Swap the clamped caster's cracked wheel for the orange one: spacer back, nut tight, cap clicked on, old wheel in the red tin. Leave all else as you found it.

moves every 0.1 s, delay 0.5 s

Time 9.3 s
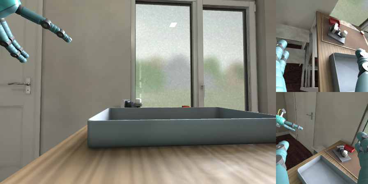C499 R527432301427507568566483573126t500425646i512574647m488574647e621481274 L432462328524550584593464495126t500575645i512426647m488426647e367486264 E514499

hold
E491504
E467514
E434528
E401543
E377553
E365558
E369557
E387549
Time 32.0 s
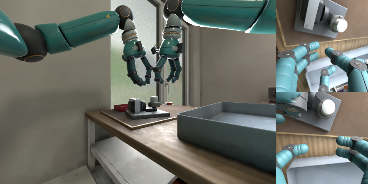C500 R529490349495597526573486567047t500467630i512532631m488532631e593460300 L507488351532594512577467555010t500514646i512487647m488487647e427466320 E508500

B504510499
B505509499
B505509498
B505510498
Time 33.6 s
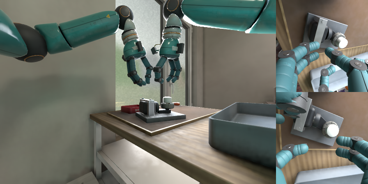C500 R529490349495596526573486567047t500467630i512532631m488532631e593460300 L507488351532594512577467555010t500514646i512487647m488487647e427466320 E508500

hold
B501502500
hold
hold
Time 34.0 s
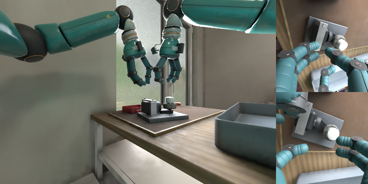C500 R529490349495597526573486567047t500467630i512532631m488532631e593460300 L507488351532594512577467555010t500514646i512487647m488487647e427466320 E508500

hold
hold
R503503504497500499500 L504505502
R506508508493500498500 L508510504
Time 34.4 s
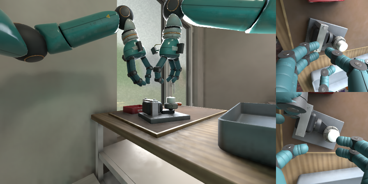C500 R529490349495596526573486567047t500467630i512532631m488532631e593460300 L507488351532594512577467555010t500514646i512487647m488487647e427466320 E508500

R509512512489499498500e490499504 L510513505500499500500
R511515514486499498500e487493504 L510513504
R510518513487500498500 L509512504
R508520511489500498500 L508510504
R506522507 L505507502
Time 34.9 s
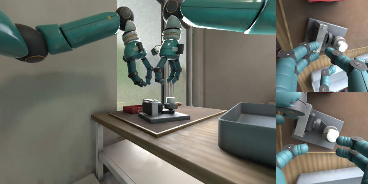C500 R530491350496597523573487568047t500467630i512532631m488532631e592460300 L509489352532594512577467555010t500514646i512487647m488487647e427466320 E508500

R502519503498500499500
R501511500
R500504500 L500500500
hold
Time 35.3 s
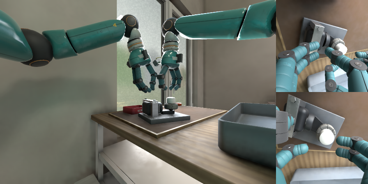C500 R534498355499600504572498570047t500467630i512532631m488532631e587459302 L513495354532594512576467556010t500514646i512487647m488487647e430469321 E508500

hold
R500504500t500503500i500496500m500496500 L502509500
R501509500t500504500 L503517500
R501511501i500495500m500495500 L503516500
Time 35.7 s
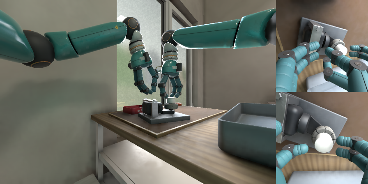C500 R535505356500600500572500570047t500467630i512532631m488532631e585463303 L513496354532594512576467556010t500514646i512487647m488487647e431470321 E508500

R501510501t500506500i500495500m500495500 L502511500
Ri500495500m500495500 L501509500
R501502500i500495500m500495500 L501511500
Rt500502500i500495500m500495500 L502510501499500499500i500497502
Rt500502500i500499500m500499500 L502509501i500496503
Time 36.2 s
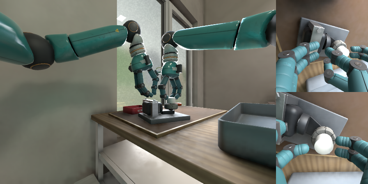C500 R535507356500600500572500570043t500470630i512529631m488529631e585464303 L514500354532594512576467556010t500514646i512487647m488487647e431472321 E508500

Rt500503499 L502509501499500500500i500495504m500497502
Rt500504499m500501499 Li500494504m500496502
Li500493505
Rt500506497i500492497m500492497 Li500492505m500495502
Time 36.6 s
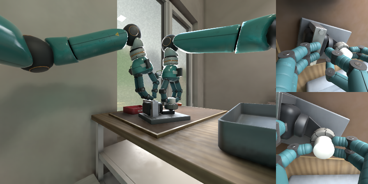C500 R535509356500600500572500570032t500475630i512524631m488524631e586466303 L514502354532594513576467556007t500514646i512490644m488489646e431473321 E508500

Rt500513492i500486493m500485493 Li500491505
Rt500518488i500481490m500481491 Li500490505m500494502
Rt500518489 Li500489506
R500497501i500481490 L503511501m500494503
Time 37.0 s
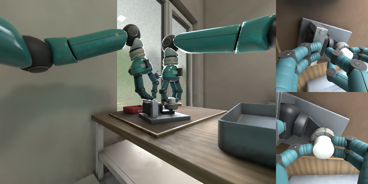C500 R535509356500600500572500570029t500478630i512524631m488524631e586466303 L514502354532594513576467556007t500514646i512491644m488490645e431473321 E508500

R500493501m500481491 L503512501i500488506m500493503
R500489501t500517490i500482491m500483492 Li500488506
R500485500t500519488i500481490m500482491 Li500487506
R501488501 L502513501
R501491502500500500500t500516490i500483491m500484492 Li500486506m500493502
R500489501t500513493i500486493m500487494
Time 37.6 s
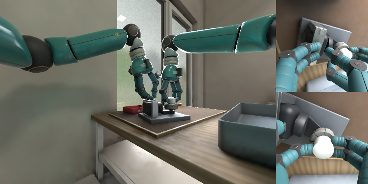C500 R536509356501600500572500570026t500479629i512522631m488522631e586466303 L514502354532594513576467556008t500514646i512490645m488488646e431473321 E508500

R500487501 Li500485507m500492503
R500492501 Li500484507
R501498501
R501501502 Li500483506
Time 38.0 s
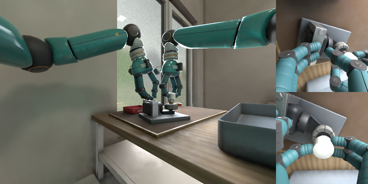C500 R536504356500600500572500570026t500479629i512522631m488522631e585463303 L514502354532594513576466556008t500514646i512490645m488488646e431473321 E508500

Li500483506m500492502
R502501502500499500500 L502512501i500482506
R510501502500495500500 L500503500
R520501503500490500500 L495493499i500481506
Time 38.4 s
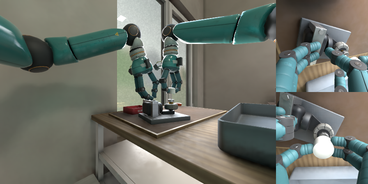C500 R535499356500600500572500570026t500479629i512522631m488522631e584461303 L514502354532594514575466556008t500514646i512489646m488488647e431473322 E508500

R531500504500484500500e520498493 L481483493
R537501504500478500500e523498491 L470477488501503500500t500504500i500483502m500499499
R539511505500472500500 L478483490507516504500t500512500i500493497m500494498
R535523505500469500500t500514492i500485492m500486493 L492492493513530508500t500520500i500494495m500486498
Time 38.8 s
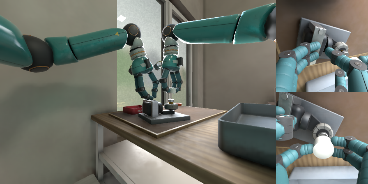C500 R536499356500600501570499571026t500479629i512522631m488522631e584461303 L514502354532594513576466556009t500514646i512489646m488486647e431473321 E508500

R522536503499471500500t500516490i500483491m500484492 L500499494515536511500t500524500i500489496m500479499
R508539501500475500500t500518489i500482490m500483491 L500498494516538512500
R501534500500480500500 L500497492515538513500i500493499
R500526500500486500500t500514492i500485492m500486493 L501497491514538513500
